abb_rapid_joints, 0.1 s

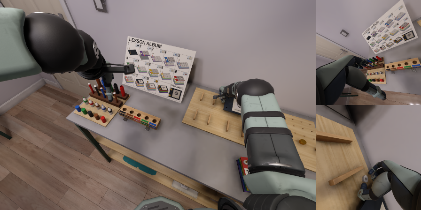R joints 97 23 -23 53 -14 -2 2, 621 -522 810, 1 -15 -99, 96 -29 5, 19, tips 14 18 91, 14 61 92, 5 36 62, -8 34 55. L joints 158 13 53 110 53 -19 3, 476 60 1152, 0 0 -100, -100 0 0, 81, tips 13 10 103, 18 -89 104, 3 -89 105, -11 -90 102. Torso joints 729. Base. Camera 130 -18 1457, 62 -13 -78, -21 -98 0
T_ROB_R: MoveAbsJ [97.0,23.2,-22.6,52.6,-14.2,-1.9,1.8], vmax, fine, tool0;
T_ROB_R: g_MoveTo 18.7;
T_ROB_R: Set_thumb [13.8,17.5,90.7];
T_ROB_R: Set_index [13.8,61.2,91.5];
T_ROB_R: Set_middle [5.4,36.5,62.1];
T_ROB_R: Set_ring [-8.3,33.5,54.9];
T_ROB_L: MoveAbsJ [157.9,12.9,53.2,109.7,53.2,-19.1,3.1], vmax, fine, tool0;
T_ROB_L: g_MoveTo 80.6;
T_ROB_L: Set_thumb [12.6,10.3,103.3];
T_ROB_L: Set_index [17.8,-89.0,104.3];
T_ROB_L: Set_middle [3.4,-89.5,105.3];
T_ROB_L: Set_ring [-10.6,-90.1,102.1];
Set_torso [729.3];
Set_base [0.0,0.0,0.0];

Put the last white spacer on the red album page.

T_ROB_R: MoveAbsJ [95.8,23.4,-22.1,51.6,-14.0,-1.7,2.0], vmax, fine, tool0;
T_ROB_R: Set_thumb [13.2,17.8,90.7];
T_ROB_R: Set_index [13.4,60.8,91.5];
T_ROB_R: Set_middle [5.4,36.5,62.2];
T_ROB_R: Set_ring [-8.2,33.3,54.7];
Set_base [0.1,0.0,0.0];
